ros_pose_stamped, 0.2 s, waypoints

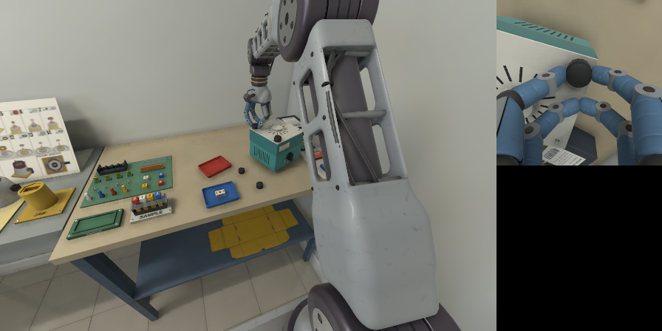R 968 -105 170, 0 0 -100, 79 61 0, 21, tips 19 -18 147, 18 19 146, -18 6 142, -18 -6 142. Base. Head -19 39. Camera 321 162 503, 74 -26 -63, -33 -94 0
pose: {position: {x: 0.9679, y: -0.1055, z: 0.1697}, orientation: {x: -0.440, y: -0.898, z: 0.000, w: 0.001}}
gripper: {position: 0.0215}
thumb: {thumb_x: 0.0191, thumb_y: -0.0185, thumb_z: 0.1469}
index: {index_x: 0.0184, index_y: 0.0190, index_z: 0.1465}
middle: {middle_x: -0.0184, middle_y: 0.0055, middle_z: 0.1419}
ring: {ring_x: -0.0184, ring_y: -0.0057, ring_z: 0.1418}
base: {forward: 0.0000, left: 0.0000, turn_left: 0.000}
head: {pan: -0.334, tilt: 0.677}

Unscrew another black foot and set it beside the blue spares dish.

pose: {position: {x: 0.9737, y: -0.0979, z: 0.1707}, orientation: {x: -0.196, y: -0.981, z: 0.000, w: 0.001}}
gripper: {position: 0.0065}
thumb: {thumb_x: 0.0186, thumb_y: 0.0003, thumb_z: 0.1391}
index: {index_x: 0.0184, index_y: -0.0067, index_z: 0.1355}
middle: {middle_x: -0.0184, middle_y: -0.0058, middle_z: 0.1361}
ring: {ring_x: -0.0184, ring_y: 0.0058, ring_z: 0.1361}
